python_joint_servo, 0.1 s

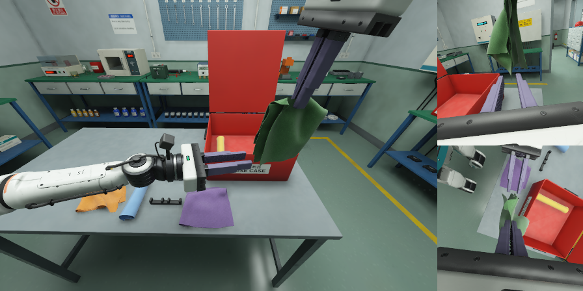R joints 134 33 -99 79 -56 104 -56, 461 -169 1212, 11 10 -99, 96 26 13, 3. L joints 77 46 -90 115 -21 6 -82, 460 -70 1046, 25 -96 -10, -97 -25 0, 29. Torso joints 332. Base. Head 0 36. Camera 158 0 1317, 81 0 -59, 0 -100 0
right.servo_j([2.345, 0.579, -1.720, 1.378, -0.985, 1.811, -0.972])
right.gripper.move(0.003)
left.servo_j([1.342, 0.809, -1.579, 2.013, -0.372, 0.102, -1.423])
left.gripper.move(0.029)
torso.move(0.332)
base.move(0.000, 0.000, 0.000)
head.move(0.001, 0.630)

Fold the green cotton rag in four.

right.servo_j([2.345, 0.579, -1.720, 1.378, -0.984, 1.811, -0.972])
right.gripper.move(0.000)
left.servo_j([1.353, 0.760, -1.592, 1.987, -0.375, 0.077, -1.415])
head.move(0.001, 0.632)
